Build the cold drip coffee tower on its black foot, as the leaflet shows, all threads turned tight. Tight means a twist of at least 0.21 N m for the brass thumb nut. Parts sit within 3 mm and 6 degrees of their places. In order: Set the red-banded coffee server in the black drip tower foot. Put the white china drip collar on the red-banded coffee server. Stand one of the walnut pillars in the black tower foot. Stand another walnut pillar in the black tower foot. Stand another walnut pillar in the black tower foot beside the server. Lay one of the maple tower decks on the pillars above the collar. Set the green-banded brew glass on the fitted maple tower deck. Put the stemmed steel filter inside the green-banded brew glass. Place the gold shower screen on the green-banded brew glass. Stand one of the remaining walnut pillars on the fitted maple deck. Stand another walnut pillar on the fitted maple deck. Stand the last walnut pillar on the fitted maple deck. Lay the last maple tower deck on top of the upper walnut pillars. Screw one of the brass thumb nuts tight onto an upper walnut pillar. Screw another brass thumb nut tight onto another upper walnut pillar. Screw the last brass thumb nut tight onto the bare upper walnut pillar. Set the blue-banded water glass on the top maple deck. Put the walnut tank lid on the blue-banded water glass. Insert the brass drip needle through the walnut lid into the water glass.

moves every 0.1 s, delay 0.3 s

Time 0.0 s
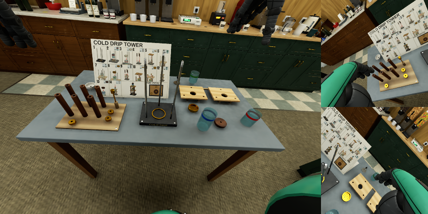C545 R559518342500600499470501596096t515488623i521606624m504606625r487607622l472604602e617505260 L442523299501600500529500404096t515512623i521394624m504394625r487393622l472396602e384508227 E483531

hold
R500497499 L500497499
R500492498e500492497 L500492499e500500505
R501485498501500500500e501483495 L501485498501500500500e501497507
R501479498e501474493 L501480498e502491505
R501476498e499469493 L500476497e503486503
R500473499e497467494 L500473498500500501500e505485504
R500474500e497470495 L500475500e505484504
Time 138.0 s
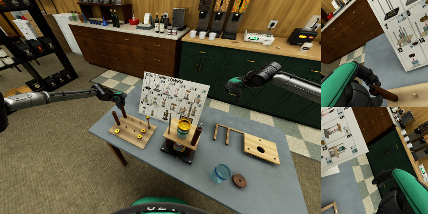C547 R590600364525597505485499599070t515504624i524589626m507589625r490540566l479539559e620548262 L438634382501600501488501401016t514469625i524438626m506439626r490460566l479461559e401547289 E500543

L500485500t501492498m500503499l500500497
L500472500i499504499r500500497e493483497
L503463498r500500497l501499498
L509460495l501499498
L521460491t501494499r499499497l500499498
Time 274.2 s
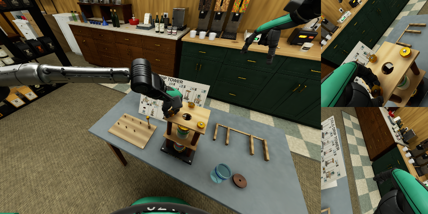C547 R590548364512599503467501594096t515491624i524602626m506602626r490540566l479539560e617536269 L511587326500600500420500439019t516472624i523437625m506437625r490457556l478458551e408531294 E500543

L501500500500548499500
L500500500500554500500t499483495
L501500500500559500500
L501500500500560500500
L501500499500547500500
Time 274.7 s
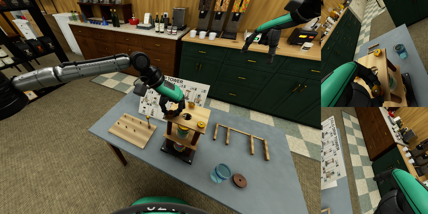C547 R590547364512599503467501594096t515491624i524602626m506602626r490540566l479539560e618536269 L511587326500600500401500516019t517472624i524437626m506437625r490457556l478458551e412541296 E500543

L501500500500523501500t497483495
hold
L500500499500501501500
hold
L502500498t499491498i499504499m500503499
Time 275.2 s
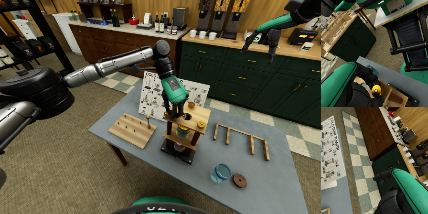C547 R590547364512599503467501594096t515491624i524602626m506602626r490540566l479539560e617536269 L511587325501600500447501585019t517471624i524437626m506437625r490457556l478458551e432545302 E500543

L503500494t501500500i500499500m500501500
L508500493501498501500t501500500m500499500e500497500
L515501494501493501500t501499499i500497500m500497500e504497501
L519501493500490501500t499497499i500496500m500496500
L519501490500489501500t499495499i500496500m500496500
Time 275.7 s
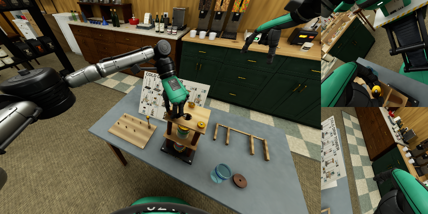C547 R590547364512599503467501594096t515491624i524602626m506602626r490540566l479539560e618536268 L511587324501600499448501585021t516474625i523438626m506438625r490457556l478458551e432545302 E500543

L514501487500489500500t500497499i500490500m500491500r500502504l500501503
L506500484500489500500r500501503
L498500484500488501500r500502507l501502506
L490500488500488501500t505499500
L485501495500488501500t506502500m500499500r500500504l500500503
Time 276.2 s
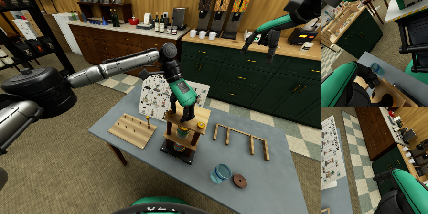C547 R590548364512599503467501594096t515491624i524602626m506602626r490540566l479539560e617536268 L519587321501600500434500575035t513482625i524432626m506432625r490457557l478459551e432544302 E500543

L483501503500488501500t506506501r500500502l500500502
L485502510500488501500t505509501r500500502l500500502e482496495
L489502516501488500500t501511502
L497502519501488500500t497511502
L504501519500488501500t495509501r500501501
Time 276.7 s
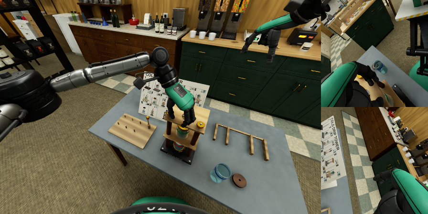C547 R590548364512599503467501594096t515491624i524602626m506602626r490540566l479539560e617536269 L516587318500600500420500560033t517474623i523425626m506426625r490459564l478460558e422545301 E500543

L511500515500488501500t493505500
L515500508500489500500t494500500
L516500501501489500500t496497500
L514500494501489500500t498495500
L510500489501489500500t501493499
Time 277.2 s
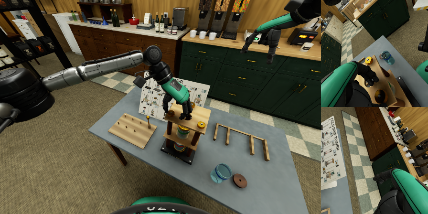C547 R590547364512599503467501594096t515491624i524602626m506602626r490540566l479539560e618536268 L516587325500600500409500541048t517488625i523425626m506426625r490460566l479460559e421543300 E500543

L503500485500488500500t504491499
L496500484500488500500t508491500e485493495
L489500487500488500500t513495501e481492493
L483501493500488500500t514502502
L480502502500488500500t511508502
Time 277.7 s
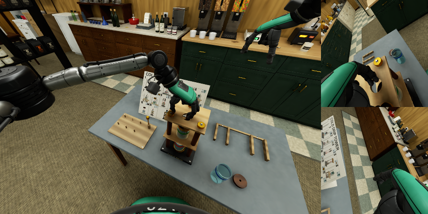C547 R590548364512599503467501594096t515491624i524602626m506602626r490540566l479539560e617536268 L522587324500600501402500522043t504484623i523425626m506426625r490460566l479460559e420542299 E500543

L483502511500488500500t506510502
L489501517500488501500t501510501
L498501519500489501500t498507500
L505500517500489500500t495504500
L511500512500489500500t494500500
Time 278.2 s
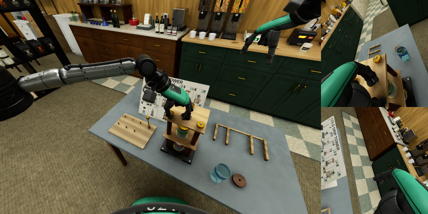C547 R590548364512599503467501594096t515491624i524602626m506602626r490540566l479539560e618536269 L515588323500600501400500500038t522478624i523425626m506426625r490460566l479460559e412540297 E500543

L514499508500489500500t493495500
L516499501501489500500t494490500e511491505
L515500494501489499500t498486500e507490503
L511500487500489499500t504485500
L503500482500488500500t510486500
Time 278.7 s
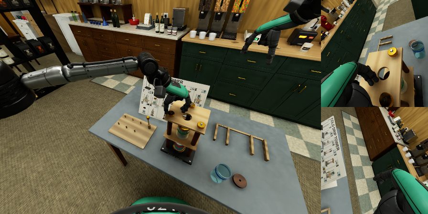C547 R590548364512599503467501594096t515491624i524602626m506602626r490540566l479539560e618536269 L518588331499600500402499480054t515494625i523425626m506426625r490460566l479460559e415538298 E500543

L495500482500488500500t514492500
L487501486500488500500t514502501
L482502495500488500500t509508501
L481501504500488500500t504510502
L485501512500489500500t500510501
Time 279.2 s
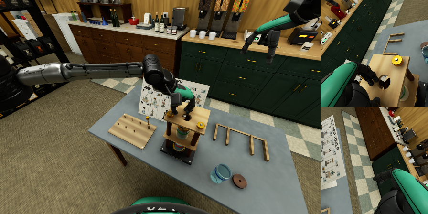C547 R590548364512599503467501594096t515491624i524602626m506602626r490540566l479539560e617536268 L520588326500600500408500460030t512470622i523425626m506426625r490460566l479460559e414534297 E500543

L491500516500489501500t497508501
L497500518500489501500
L504500518500489500500t493500500
L509500514500489500500t492494500e515496507
L514500508501489500500t492488500
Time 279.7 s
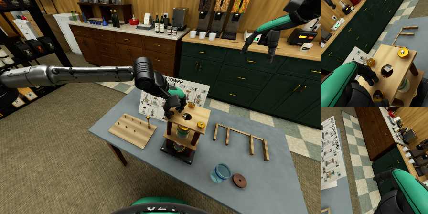C547 R590548364512599503467501594096t515491624i524602626m506602626r490540566l479539560e618536269 L513588329500600500419500441044t524485624i523425626m506426625r490460566l479460559e410534296 E500543

L518500501501489500500t497483500
L520500493500489500500t504482500
L517500489500491499500t511483500
L511501489500495500500t514492500
Lt511499500
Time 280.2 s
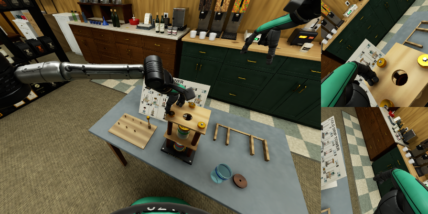C547 R590548364512599503467501594096t515491624i524602626m506602626r490540566l479539560e618536268 L517588334499600500433500426051t504491623i523425626m506426625r490460566l479460559e417532298 E500543

L499499499t503504501
Lt500506501
L496500498t498506501
L491500492
L486499489
